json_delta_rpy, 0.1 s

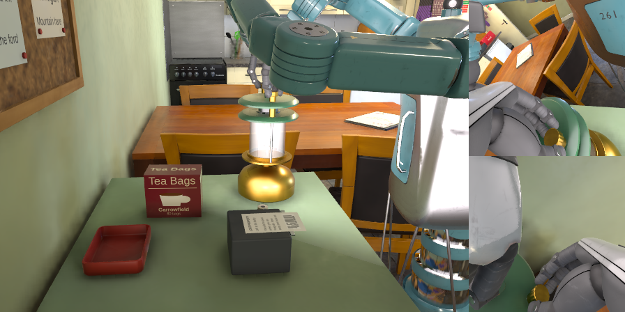R 486 -80 288, 0 -1 -100, 99 -12 0, 20, tips 15 29 124, 25 64 125, 7 64 125. L 449 30 287, 0 1 -100, 37 93 1, 21, tips 15 -29 124, 24 -64 125, 6 -65 126. Base. Camera 312 959 441, 23 -92 -32, -97 -24 0

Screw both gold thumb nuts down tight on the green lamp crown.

{"right": {"position": {"x": 0.2, "y": -0.8, "z": 0.4}, "rotation": {"roll": 0.3, "pitch": 0.4, "yaw": 12.0}, "grip": 0.25, "middle": {"middle_x": -0.6, "middle_y": 2.2, "middle_z": 0.2}}, "left": {"rotation": {"roll": 0.1, "pitch": -0.5, "yaw": 12.0}, "grip": 0.25, "thumb": {"thumb_x": -0.1, "thumb_y": 1.6, "thumb_z": -0.1}, "index": {"index_x": 0.0, "index_y": -1.7, "index_z": 0.0}}}
